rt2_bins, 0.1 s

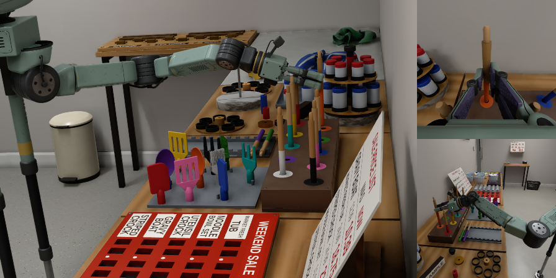R 1019 -14 195, 94 -10 -33, -11 -99 0, 13. Base. Camera 948 -1878 655, -12 94 -31, 99 10 -8

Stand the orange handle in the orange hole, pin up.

0 128 128 128 128 128 128 255 128 128 128
